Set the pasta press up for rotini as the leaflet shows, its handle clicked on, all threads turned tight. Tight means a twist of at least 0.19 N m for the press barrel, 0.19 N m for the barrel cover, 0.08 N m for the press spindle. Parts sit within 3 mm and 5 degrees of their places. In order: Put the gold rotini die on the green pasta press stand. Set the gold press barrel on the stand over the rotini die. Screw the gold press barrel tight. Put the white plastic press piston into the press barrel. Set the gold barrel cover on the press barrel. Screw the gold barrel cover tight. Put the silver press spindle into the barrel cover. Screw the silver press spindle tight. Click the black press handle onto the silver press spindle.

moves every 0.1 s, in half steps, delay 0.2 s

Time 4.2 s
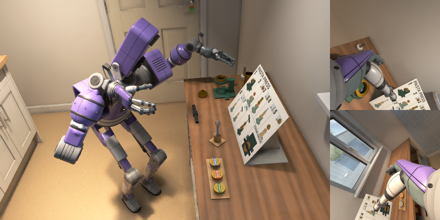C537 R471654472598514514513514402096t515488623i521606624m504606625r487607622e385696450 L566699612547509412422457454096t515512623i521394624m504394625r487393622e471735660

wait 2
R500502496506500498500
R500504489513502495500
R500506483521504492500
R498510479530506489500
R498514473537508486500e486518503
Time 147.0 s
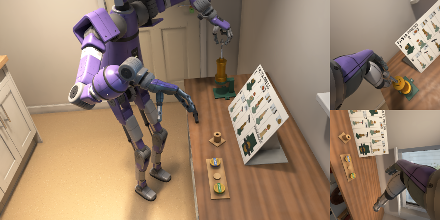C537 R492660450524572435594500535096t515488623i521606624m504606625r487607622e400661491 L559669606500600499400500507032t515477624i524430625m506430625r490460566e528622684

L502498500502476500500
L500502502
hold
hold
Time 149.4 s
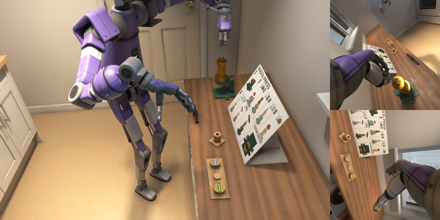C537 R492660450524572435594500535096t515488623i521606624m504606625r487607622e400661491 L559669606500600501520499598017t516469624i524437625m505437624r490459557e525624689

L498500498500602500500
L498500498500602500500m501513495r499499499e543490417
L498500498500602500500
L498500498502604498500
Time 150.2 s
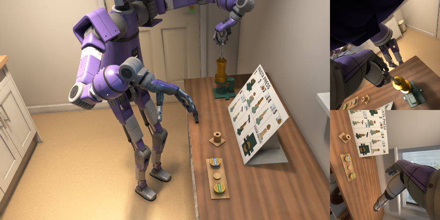C537 R492660449524572435594500535096t515488623i521606624m504606625r487607622e400661491 L559669606500600498599500490017t516469624i523437625m506437625r489457556e540621658

hold
hold
Lt500486496i499507498m500506498
L498498502500498498500t500501500i500501500m500501500
Li500499500m500499500
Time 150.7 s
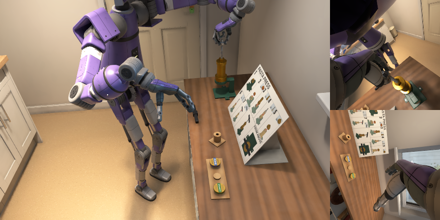C537 R492660450524572435594500535096t515488623i521606624m504606625r487607622e400661491 L559669606500600499599500485018t516470624i524437625m506437625r489457556e540621656

L498500500502490500500t500501500i500498500m500498500
L500500500502456500500t500501500i500497500m500498500
L500500502500422500500i500497500m500497500
L500500504500404500500t499504500i500496500m500495500r500501504e477502574
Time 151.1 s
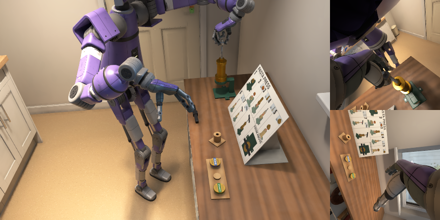C537 R492660449524572435594500535096t515488623i521606624m504606625r487607622e400661491 L559669606500600500600500500023t516473624i524435625m506435625r489457556e540621659

L498500502500402500500r500501505
L498500500500400500500r501501505
L500498500498404500500t499501500i500499500r501501505
L500502502498400500500r500501505
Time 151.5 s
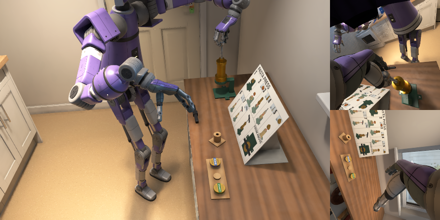C537 R492660450525572435594500535096t515488623i521606624m504606625r487607622e400661490 L559669606500600501568499573031t516477624i524431625m506430625r490458561e533623676

L500502502500400500500r500501504
L500500500500402500500
L500498498498404498500
L500498500498406498500
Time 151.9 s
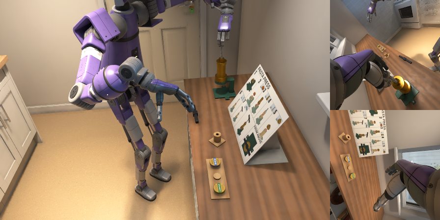C537 R492660450525572435594500535096t515488623i521606624m504606625r487607622e400661490 L559669606500600501499499600032t515477624i524430625m506430625r490460565e523624691

L498500500500408500500
L498500500500406500500
L500500500498406500500
L502500498498404500500e524486476
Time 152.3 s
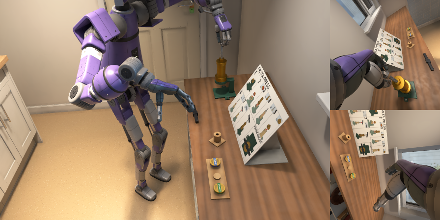C537 R492660450524572435594500535096t515488623i521606624m504606625r487607622e400661490 L558669606500600501442499581032t515477624i524430625m506430625r490460566e518625696

L502500498500402500500
L502498500500400500500
L502500500500402500500
L502500500502434498500
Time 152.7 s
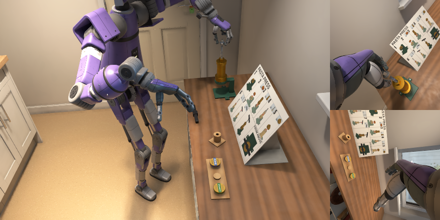C537 R492660450524572435594500535096t515488623i521606624m504606625r487607622e400661491 L558669606499600500402499522032t515477624i524430625m506430625r490460566e526622688

L500500500502474500500
Le504490492
hold
hold
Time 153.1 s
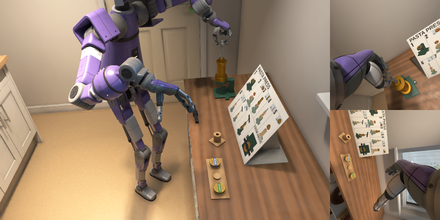C537 R492660450524572435594500535096t515488623i521606624m504606625r487607622e400661490 L559669606500600500400500492032t515477624i524430625m506430625r490460566e530620680

Lt500498500i500501500m500502500
L500502500500502500500t500494500i500505500m500505500
L500502500m500505500
L500500500500502500500t500495500i500505500m500505500
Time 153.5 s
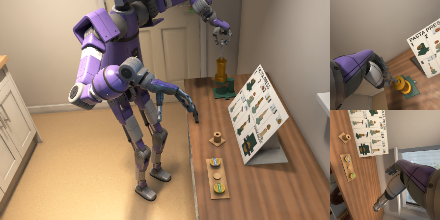C537 R492660450524572435594500535096t515488623i521606624m504606625r487607622e400661490 L559669606500600500400500493025t515473624i524433625m506433625r490460566e530620681

L500500500500504500500t500495500i500505500m500505500
L500500500500512500500t500495498i499503499m500502499
L500500500500548500500t501484495i499507498m500507497r500500498
L500502500500586500500t502474490i498511496m499511494r500500497
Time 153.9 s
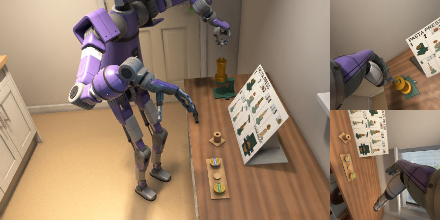C537 R492660449524572435594500535096t515488623i521606624m504606625r487607622e400661490 L559669606500600500400500498020t515471625i524436626m506436626r490460566e530620682

L498500500500600500500t503473489i498512495m499512494
L500500500500600500500t503473490i498514496m499513495r500500497
L500500500500598500500i498514495r500500497
L500498500498594500500m500513495
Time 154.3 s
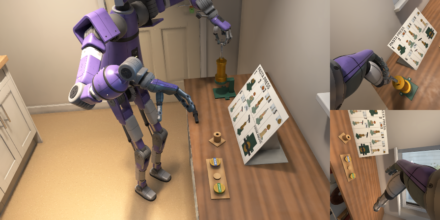C537 R492660450525572435594500535096t515488623i521606624m504606625r487607622e400661490 L559670606500600501422499563017t515469624i524436625m505437625r490460562e520624694

L500500500498592500500r500499497
L500500500500594500500
L500500498500598500500e531488467
L498500498500604500500t502474490r500499498
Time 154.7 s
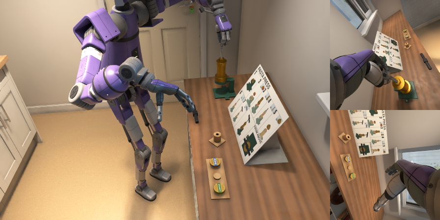C537 R492660450524572435594500535096t515488623i521606624m504606625r487607622e400661490 L559670606500600501491499600017t515469624i524436625m505437625r490459558e520625694

L498500500500606500500
L498500498500608500500
L498500498500612500500r500499499
L498500500500612500500e546488409
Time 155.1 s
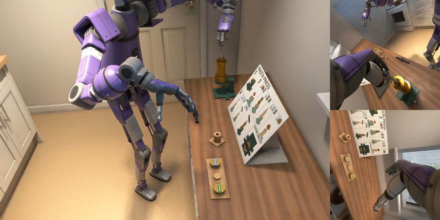C537 R492660450524572435594500535096t515488623i521606624m504606625r487607622e400661490 L559670606501600500565500576017t515469624i524437625m505437625r490458557e530623681

L498500500502610500500
L498500500502612498500
L498498500502600498500
L498498500502558500500e509492460
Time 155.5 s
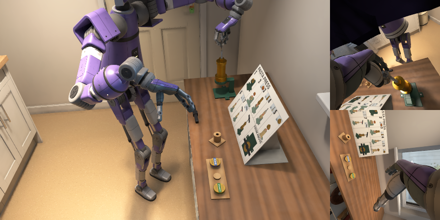C537 R493660449524572435594500535096t515488623i521606624m504606625r487607622e400661490 L559670606500600499599500512017t515469624i524437625m505437625r490457556e539621662

hold
hold
hold
Lt501481493i499509497m500509496
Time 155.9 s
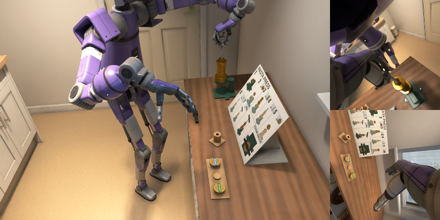C537 R493660450524572435594500535096t515488623i521606624m504606625r487607622e400661490 L559670606499600499599501487017t515469624i524437625m505438625r490457556e540621657

L498498502500498498500t500494498i500503499m500503499
Lt500501500i500499500m500499500
L498498502502490498500t500501500i500498500m500498500
L498500500502456498500t500501500i500497500m500498500
L500500500500420500500t500501500i500497500m500498500
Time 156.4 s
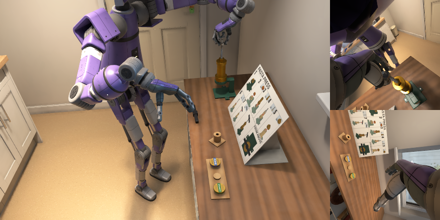C537 R492660450524572435594500535096t515488623i521606624m504606625r487607622e400661490 L559670606500600500600500490022t515473624i524436625m505436625r490457556e540621657

L500500504500406500500t501504500i500495500m500495500r500501502e475504572
L500500504500402500500i500497500r500501505
L500500500498402500500t500503500m501497500r500501505
L500502500498400500500t500501500r500501506
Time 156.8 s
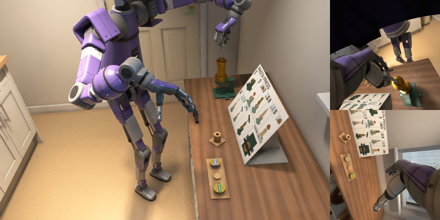C537 R492659450525572435594500535096t515488623i521606624m504606625r487607622e400661491 L559669606501600501585499552030t515476624i524431625m505432625r490458558e535622671

L500500500500400500500m501499500r500501505
L500500500500400500500m500499500r500501504
L500500500498400498500r500501502
L498500500498402498500
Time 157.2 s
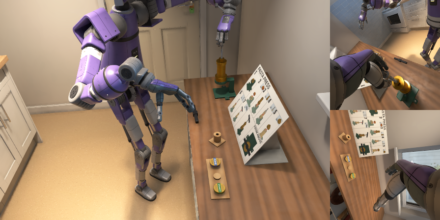C537 R492660450525572435594500535096t515488623i521606624m504606625r487607622e400661491 L559670606500600502517498599032t515477624i524431625m506430625r490459565e526624687

L498498500498406500500t500499500
L500498500498404500500
L500500498498406500500
L500500498500408500500
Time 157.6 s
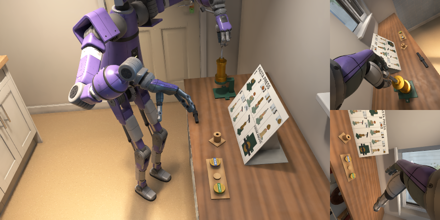C537 R492660450524572435594500535096t515488623i521606624m504606625r487607622e400661491 L559670606500600501448499586031t515476624i524431625m506430625r490460566e518625696

L500500500500404500500e526486474
L502500500500402500500
L502498500500402498500
L502500500500406500500
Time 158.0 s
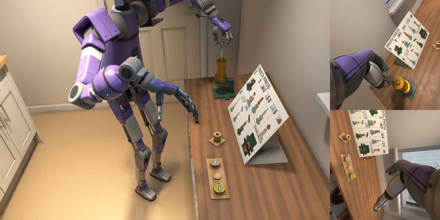C537 R492660450524572435594500535096t515488623i521606624m504606625r487607622e400661490 L558670606499600500407499537031t515476624i524431625m506430625r490460566e523623691

L502500500502436500500
L500500500502474500500
hold
hold
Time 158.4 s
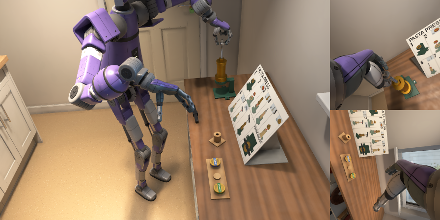C537 R492660449524572435594500535096t515488623i521606624m504606625r487607622e400661490 L559669606500600500400500491031t515476624i524431625m506430625r490460566e531620680

L500502500502502500500t500498500m500501500
Lt500495500i500506500m500505500
L500500498500502500500i500509500
L500500500500504500500t500496500i500504500m500505500
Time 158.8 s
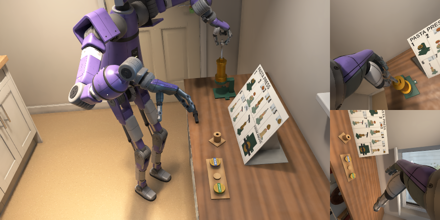C537 R492660450524572435594500535096t515488623i521606624m504606625r487607622e400661490 L559670606500600501400500492027t515474624i524432625m506431625r490460566e531620680

Lt500496500i499499500m500505500
L500500500500510502500t500499500i499501500m500501500
L500500500500548502500t500489497i499507499m500504498r500500499
L500500500500586500500t501481494i499512497m500508496r500500497
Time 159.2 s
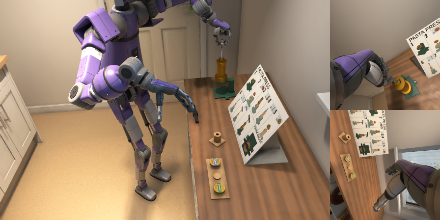C537 R492660449524572435594500535096t515488623i521606624m504606625r487607622e400661490 L559670606499600501400499501021t516472625i524435625m506436626r490460566e530621681

L498500502498602500500t501481493
L500500502498600500500t502478492i498511496m499510496r500500497
L500500500498596500500t502476491i497513495m499512495r500500497
L500500500498594500500t502475490i497514495
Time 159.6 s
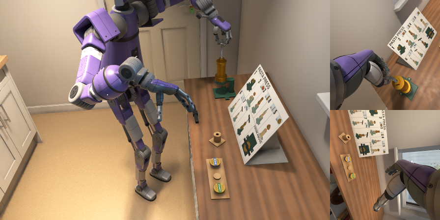C537 R492660450525572435594500535096t515488623i521606624m504606625r487607622e400661490 L559670606500600501427499569018t516469624i524437625m506436625r490460562e520624694

L500500500498590500500r500500497
L502500500500590500500
L502500500500594500500r500499497e528486472
L500500500500600500500
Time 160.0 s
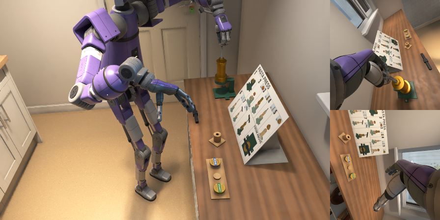C537 R492660450524572435594500535096t515488623i521606624m504606625r487607622e400661490 L559670606500600501488499599017t516469624i524437625m505437625r490460559e520625694

L500500500500606500500
L500500498500610500500t501476491r500499499
L500500498500612500500
L498500498500610500500e548490409
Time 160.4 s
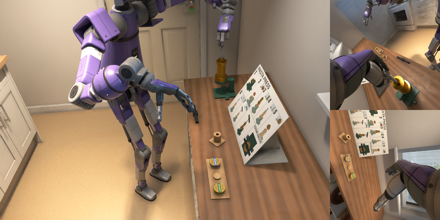C537 R492660450524572435594500535096t515488623i521606624m504606625r487607622e400661491 L559670606500600500563500578017t516469624i524437625m505437625r490458557e530623682

L498500498502610498500r500499499
L498500498502612498500
L498498498502602500500e523492422
L498498498502564500500
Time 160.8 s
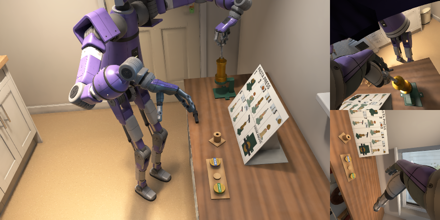C537 R493660450524572435594500535096t515488623i521606624m504606625r487607622e400661491 L559670606500600498599500517017t515469624i524438625m505437625r490457556e538622663

hold
hold
L498498500502502500500
hold
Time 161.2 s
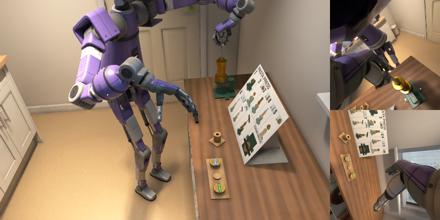C537 R492660450524572435594500535096t515488623i521606624m504606625r487607622e400661491 L559670606500600498599500489017t516470624i524438625m505437625r490457556e540621657

hold
L498498500502500498500t500481494i498510497m500508497
L498498500502498498500t500493498i499503499m500503499
Lt500501500i500499500m500499500
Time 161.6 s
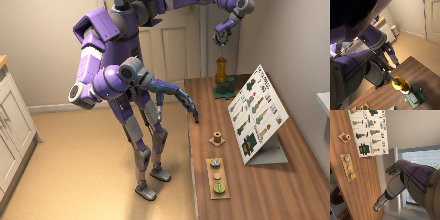C537 R492660450524572435594500535096t515488623i521606624m504606625r487607622e400661491 L559670606500600499599500488017t516470624i524438625m505437625r490457556e540621657

L498500500502490500500t500501500i500499500m500499500
L498500500500456500500t500501500i500498500m500498500
L498500500500422500500t500501500i500498500m500498500
L500500502500406500500t500504500i500495500m500495500r500501502e477502572
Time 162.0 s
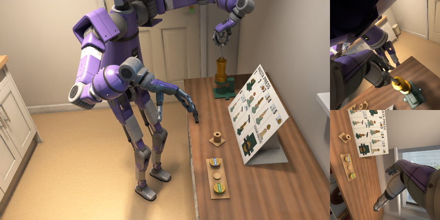C537 R492660449524572435594500535096t515488623i521606624m504606625r487607622e400661491 L559670606500600500600500503022t515473624i524436625m505435625r490457556e539621660

L500500502500402500500t500504500r500501505
L498500500500402500500m501497500r500501505
L500498500500402500500t500501500r500501506
L500500500498400500500r500501505
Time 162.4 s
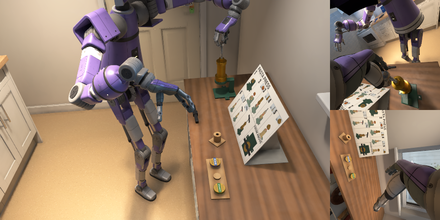C537 R492660450525572435594500535096t515488623i521606624m504606625r487607622e400661490 L559670606501600501573499568031t515477624i524431625m506431625r490458560e533622676

L500500502498402498500r500501504
L500500502500404498500
L500500500500402500500
L500498498498406500500r500500501
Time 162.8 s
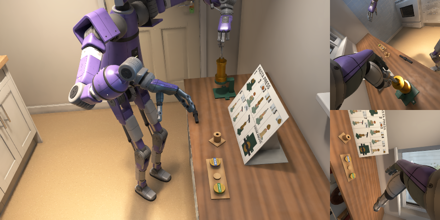C537 R492660450525572435594500535096t515488623i521606624m504606625r487607622e400661490 L559670607501600501507499600031t515477624i524431625m506430625r490460565e523624691

L500498498498408500500
L498500500498406500500
L500500500500408500500
L502500500500404500500e526484474
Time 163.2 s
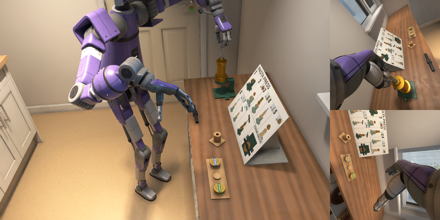C537 R492660450524572435594500535096t515488623i521606624m504606625r487607622e400661490 L558670606500600501433499574031t515477624i524431625m506430625r490460566e518625696

L502500498500402500500
L502498500500402498500
L502502500500406500500
L502500500500436500500e537482443
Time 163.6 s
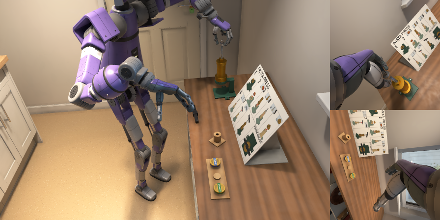C537 R492660450524572435594500535096t515488623i521606624m504606625r487607622e400661491 L558670606500600500402500519031t515477624i524431625m506430625r490460566e526622687

L500500500502474500500
hold
hold
L500502500t500498500i500502500m500501500
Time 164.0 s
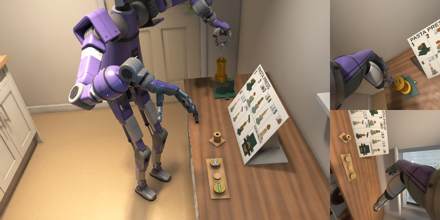C537 R492660450525572435594500535096t515488623i521606624m504606625r487607622e400661490 L559670606500600500400500490031t515477624i524431625m506430625r490460566e531619680

L500502498502502500500t500495500i500505500m500505500
L500502500500504500500t500495500i500505500
Lt500495500i500505500m500505500
L500500500500502500500t500496500i500505500m500505500
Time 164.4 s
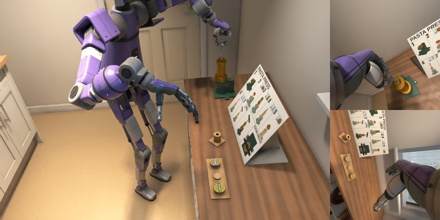C537 R492660449524572435594500535096t515488623i521606624m504606625r487607622e400661490 L559670606500600500400500492024t515473624i524435625m506434625r490460566e531620680

L500500500500510500500t500499500i500501500m500501500
L500500500500548502500t501489497i499505498m500504498r500500499
L498502500500588502500t502478492i498510496m499509495r500500497
L498500502500602500500t502475491i498512496m499511495
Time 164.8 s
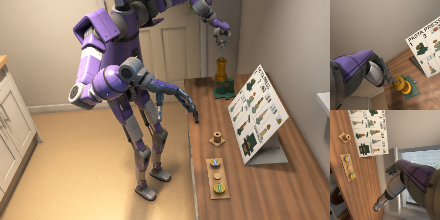C537 R492660449524572435594500535096t515488623i521606624m504606625r487607622e400661490 L559670606499600501400499508020t516471625i524436626m506436625r490460566e528621684

L500500502498600500500t502474490i498514495m499512495r500500497
L500500500498598500500t501476491r500500497
L500498500498594500500
L502498500498592500500r500500497
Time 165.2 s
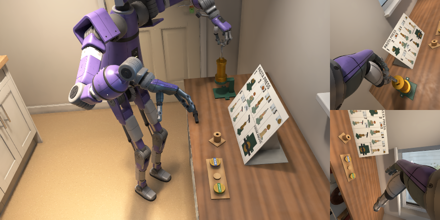C537 R492660450525572435594500535096t515488623i521606624m504606625r487607622e400661490 L558670606500600501439499580017t516469624i524437625m505437625r490459561e519625695

L502498500498592500500
L500498500500592498500r500499497e526488474
L500500500500600498500
L500500498500606500500
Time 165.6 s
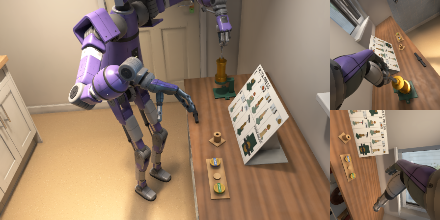C537 R492659450525572435594500535096t515488623i521606624m504606625r487607622e400661490 L559670607501600501505499600017t516469624i524437625m505437625r490459558e521624693

L500498498500612500500r500499498
L500498498500612500500e555488413
L498498498500610500500
L498498498502610500500
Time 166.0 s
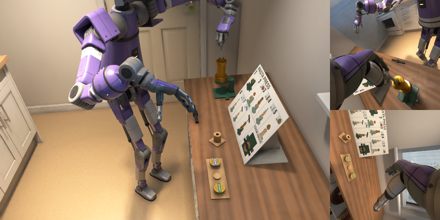C537 R492660450524572435594500535096t515488623i521606624m504606625r487607622e400661490 L559670606501600499570500571017t516469624i524437625m505437625r490458556e532622678

L498500498502610500500e532490409
L498498498502602500500
L498498500502566500500
L498498500502524500500t500475490r500499500
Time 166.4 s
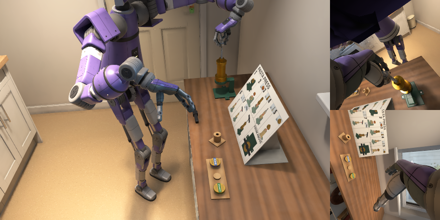C537 R493660450524572435594500535096t515488623i521606624m504606625r487607622e400661491 L559671606500600499600500499017t516469624i524437625m505437625r490458556e539620659

hold
hold
Lt500481493i498510497m500509496
L496498500502498498500t500493498i499503499m500503499
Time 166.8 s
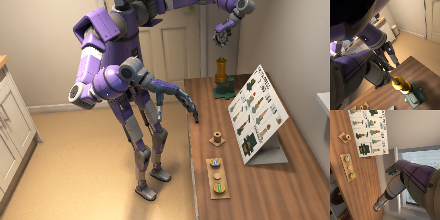C537 R492660450524572435594500535096t515488623i521606624m504606625r487607622e400661491 L559671606499600499599500489017t516469624i524437625m505437625r490457556e540620657

Lt500501500i500499500m500499500
L498498500500490500500i500498500
L500498500500456500500t500501500i500498500m500498500
L500500500502420500500t500501500i500497500m500497500
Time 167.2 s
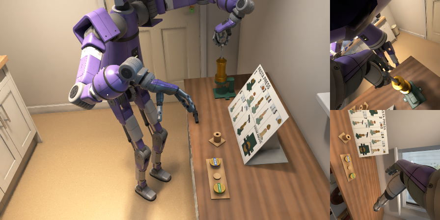C537 R492660450524572435594500535096t515488623i521606624m504606625r487607622e400661491 L559670606500600499600500492021t516472624i524436625m505436625r490457556e540620658

L498500502502406500500t500504500i500496500m500495500r500501501e475500572
L498502502500402500500t500504500i500496500m501496500r500502505
L500500500498402500500r500501505
L500500502500402500500t500501500m501499500r500501505
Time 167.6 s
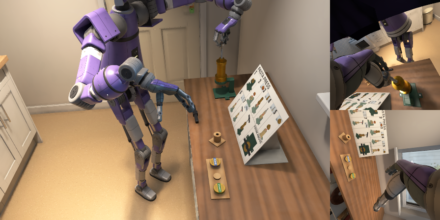C537 R492660450525572435594500535096t515488623i521606624m504606625r487607622e400661491 L559670606500600500578499562030t515476624i524431625m506431625r490458559e535621672

L500500502500400500500r500501505
L500500500498402498500r500501505
L500500500498402498500
L498500500500402500500m500499500
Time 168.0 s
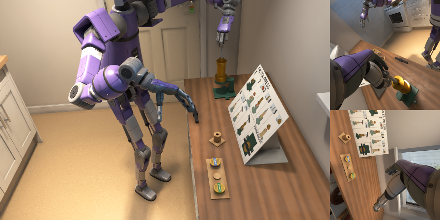C537 R492660450525572435594500535096t515488623i521606624m504606625r487607622e400661491 L559671606500600501514499599031t515477624i524431625m506431625r490460565e525624688

L498498500500406500500
L500498498498408500500
L500500498498408500500
L500500500500406500500
